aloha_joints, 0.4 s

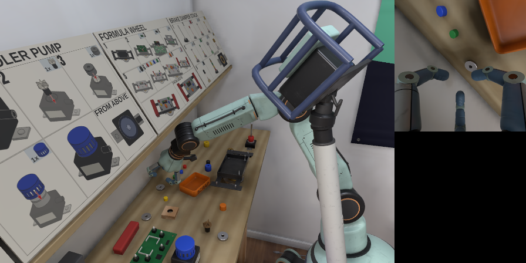R joints -37 11 92 -41 42 -66, 557 282 63, 57 3 -82, -48 82 -31, 46, tips 0 -31 133, 27 15 132, -27 15 133. Torso joints 26. Base. Camera -172 880 691, 60 -67 -43, -76 -65 -4
[-0.651, 0.195, 1.601, -0.708, 0.732, -1.150, 0.32, 0.000, -0.031, 0.133, 0.027, 0.015, 0.132, -0.027, 0.015, 0.133, 0.026, 0.000, 0.000, 0.000]

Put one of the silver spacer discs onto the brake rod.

[-0.712, 0.393, 1.336, -0.715, 1.085, -1.215, 0.32, 0.000, -0.031, 0.132, 0.027, 0.015, 0.133, -0.027, 0.015, 0.133, 0.026, 0.000, 0.000, 0.000]
